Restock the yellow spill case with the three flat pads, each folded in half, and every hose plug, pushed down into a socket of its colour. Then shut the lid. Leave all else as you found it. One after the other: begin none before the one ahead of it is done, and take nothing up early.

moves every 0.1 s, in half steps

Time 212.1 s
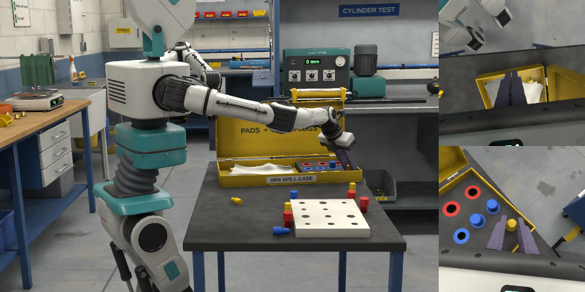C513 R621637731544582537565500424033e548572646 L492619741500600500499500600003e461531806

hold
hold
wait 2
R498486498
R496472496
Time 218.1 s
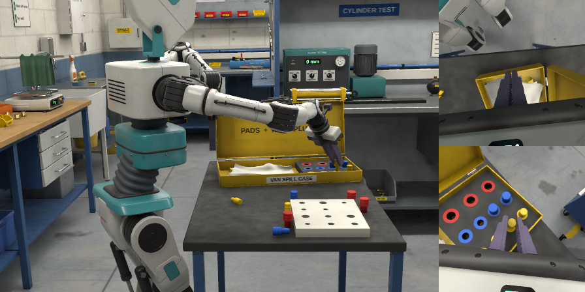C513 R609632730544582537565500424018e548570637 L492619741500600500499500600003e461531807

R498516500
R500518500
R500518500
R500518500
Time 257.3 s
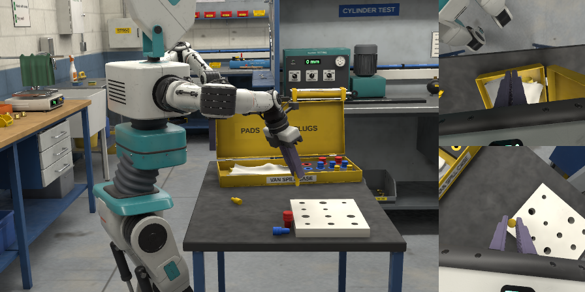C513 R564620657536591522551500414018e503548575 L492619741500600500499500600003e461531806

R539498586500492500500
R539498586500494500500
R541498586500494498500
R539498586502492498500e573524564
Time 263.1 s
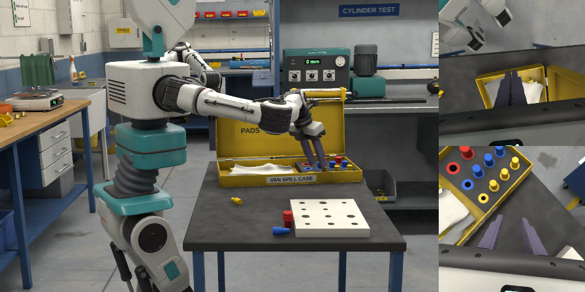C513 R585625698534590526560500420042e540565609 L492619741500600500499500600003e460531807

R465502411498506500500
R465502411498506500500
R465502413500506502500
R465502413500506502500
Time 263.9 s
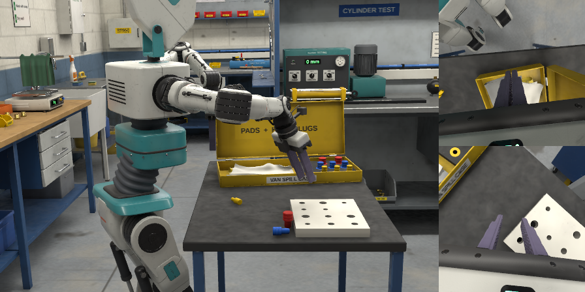C513 R569625659537590522552500415042e510551579 L492619741500600500499500600003e460531807

R465504413500506502500e411460462
R465502413500506500500
R465502413500506500500
R465504413500506502500
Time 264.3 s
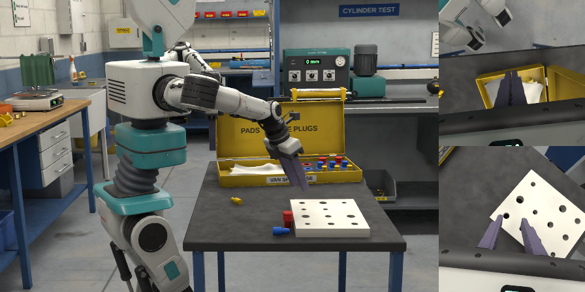C513 R563626642537590521549500413042e489542572 L492619741500600500499500600003e461531807

R465504415500506502500
R469510421
R472518427498504500500e442482503
R477524442
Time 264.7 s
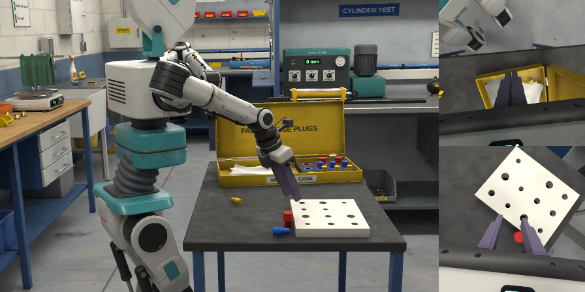C513 R555628622538591519545500411042e473535571 L492619741500600500499500600003e461531807

R482526456
R489522469
R492514479
R495506490
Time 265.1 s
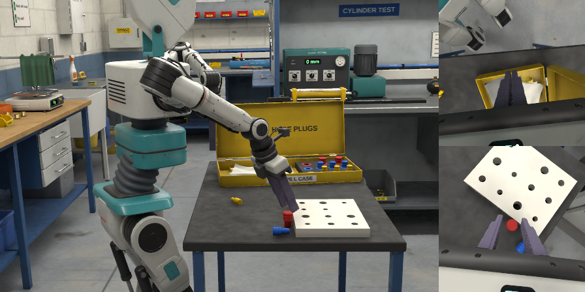C513 R552633614538591519545500411042e469533572 L492619741500600500499500600003e461531807

R498502496
hold
hold
R500508500
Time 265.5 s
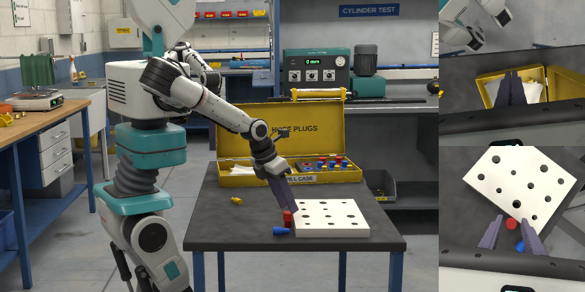C513 R551633614538591519545500411042e469533572 L492619741500600500499500600003e461531806

R498516502
R498522502
R500522502
R500516500
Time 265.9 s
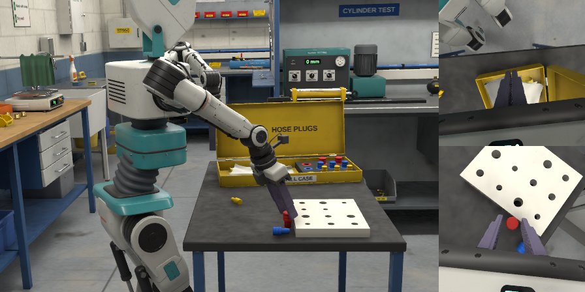C513 R551638614538591519545500411042e471534572 L492619741500600500499500600003e461531806

R500508500
R500504500
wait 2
R500500500500500500460
R500500500500500500460
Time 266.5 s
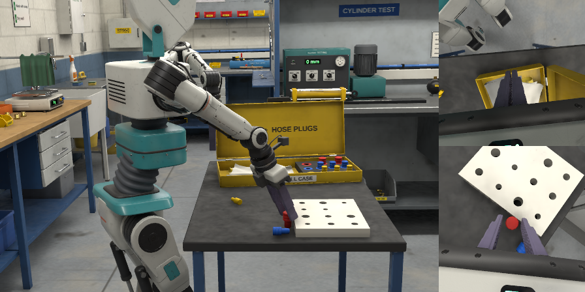C513 R551639614538591519545500411042e472535571 L492619741500600500499500600003e461531806

R500500500500500500460
R500500500500500500461
hold
hold
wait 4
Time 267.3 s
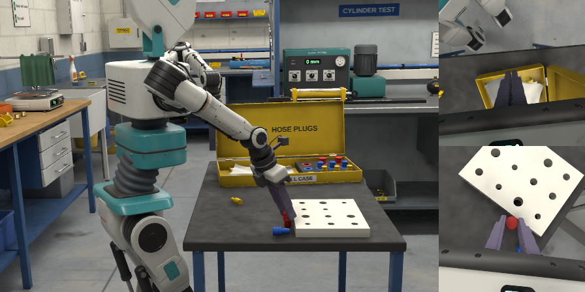C513 R551639614538591519545500411027e472535571 L492619741500600500499500600003e461531806

R500486500
R500470502
R501454506e480492504
R503444510e476492504
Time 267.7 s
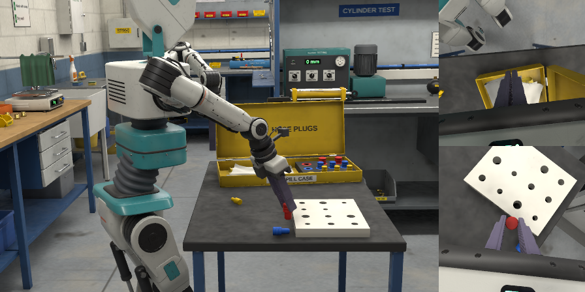C513 R551633614538591518545499411027e469533572 L492619741500600500499500600003e461531806

R507440533502498500500
R513444555
R518462574500496500500
R519482582500494500500
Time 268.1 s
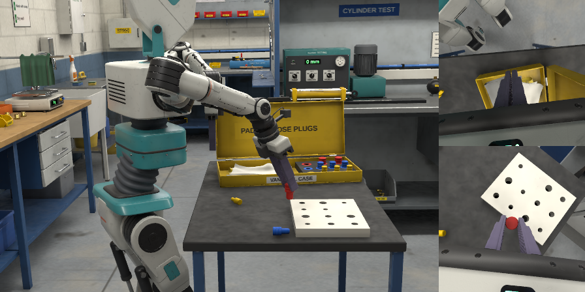C513 R554621628537591520547500412027e471533572 L492619741500600500499500600003e461531806

R521494586500494500500
R521498588
R521498588502496500500
R521498588502494498500
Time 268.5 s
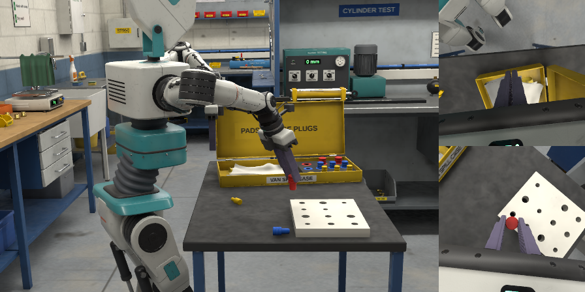C513 R558620645536591521550500413027e491540572 L492619741500600500499500600003e461531806

R521500588500494498500
R521500588500494500500
R521498588500494500500
R521498588
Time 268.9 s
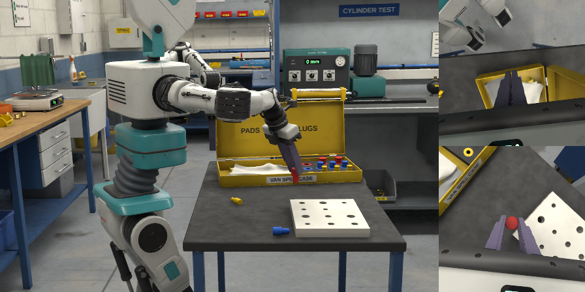C513 R563620667535591522554500416027e512551580 L492619741500600500499500600003e461531806

R521500586502496498500
R521500588502494498500
R521498588500494500500e572540572
R521498588500494500500e566532578
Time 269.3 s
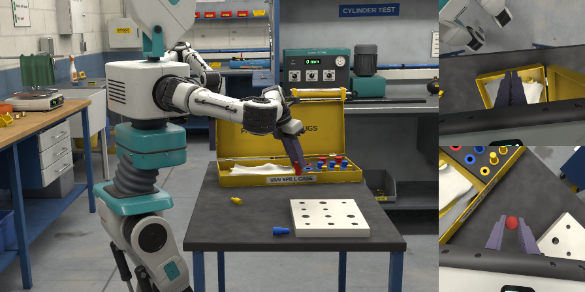C513 R568620687534591524557500418027e530562594 L492619741500600500499500600003e461531806

R521498588500496498500e558528579
R519500586500496498500
R519500586500494498500
R519500588502494500500
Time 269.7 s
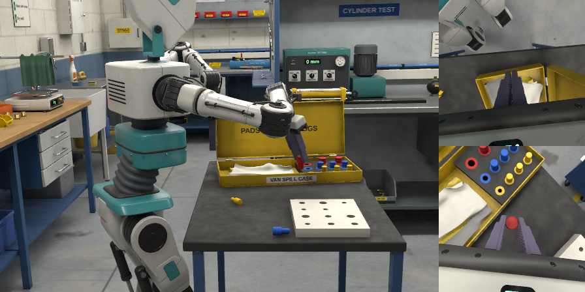C513 R572620706534591525560500420027e541568613 L492619741500600500499500600003e461531806

R521500588502494500500
R521500586
R521498588500496498500
R521498588500494498500
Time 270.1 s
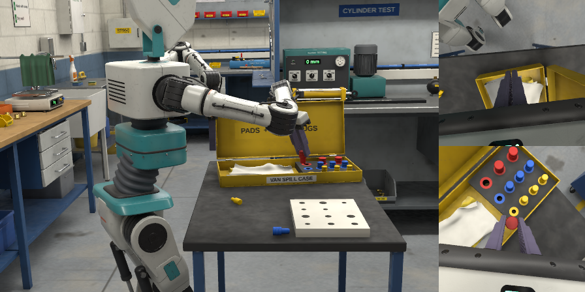C513 R577620726532591526563500422027e547571632 L492619741500600500499500600003e461531806

R521498588502494498500
R519500586502496498500
R521500586502496498500
R521500586
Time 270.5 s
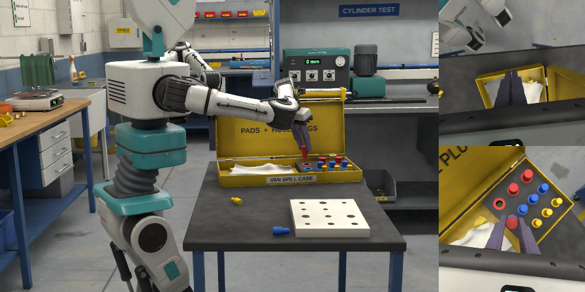C513 R581620745532591527565500424027e548571651 L492619741500600500499500600003e461531806

R519510580
R518520570
R514530551
R509534535
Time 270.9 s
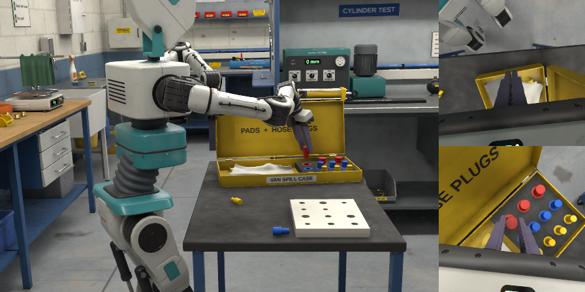C513 R584625759532591527565500424027e546571667 L492619741500600500499500600003e461531806

R505532516
R503524506
R502512502
hold
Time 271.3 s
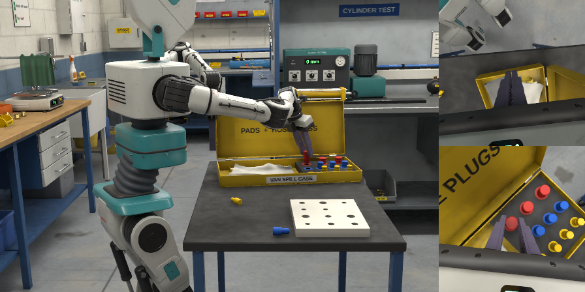C513 R585629761532590528566500424027e545573669 L492619741500600500499500600003e461531806

hold
R498504500
R498506500
R498510500
R500512500
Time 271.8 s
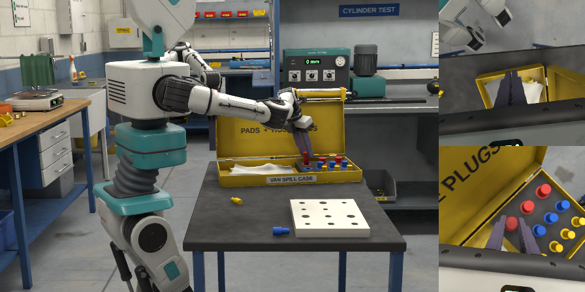C513 R585631761532590528566500424027e544574669 L492619741500600500499500600003e461531806

R500516500
R500518500
R500518500
R500518500
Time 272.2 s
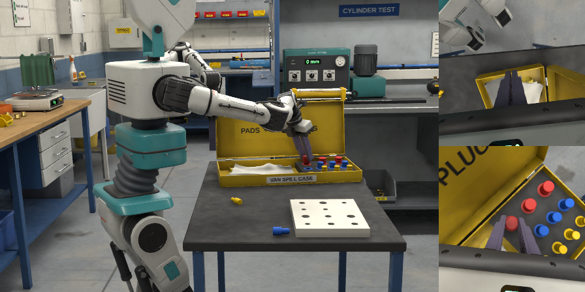C513 R585635761532590528566500424027e544575669 L492619741500600500499500600003e461531806

R500518500
R500518500
R500512500
R500512500498500502500
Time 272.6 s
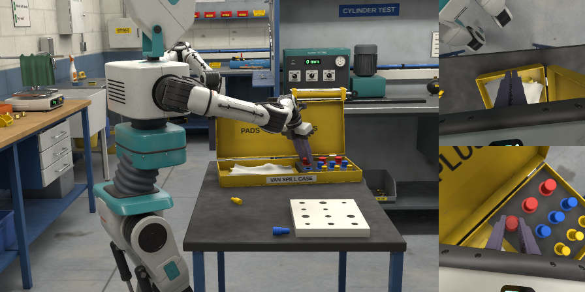C513 R585637761533590529566500424027e544576669 L492618741500600500499500600003e461531806

R500506500
R500502500
R500500500
hold
hold
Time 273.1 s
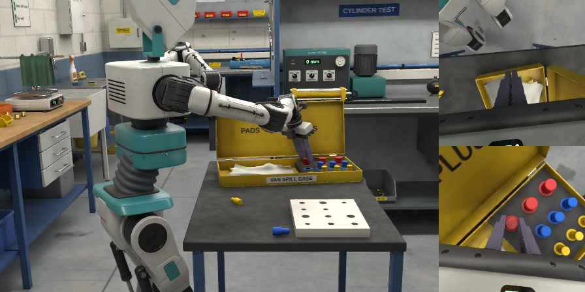C513 R585637761532591527566500424027e544576670 L492619741500600500499500600003e461531806

R500500500500500500515
hold
hold
hold
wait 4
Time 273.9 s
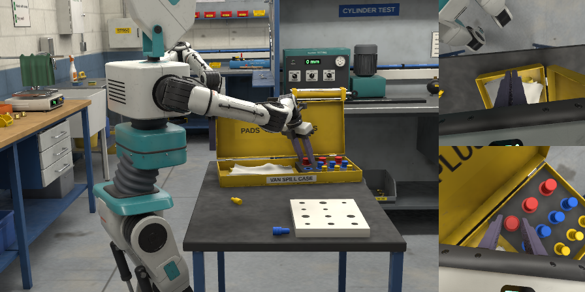C513 R585637761532591528566500424042e543576670 L492619741500600500499500600003e461531806

R500488498500500500492
R498474498
R493460491502498500500
R485454483502494500500
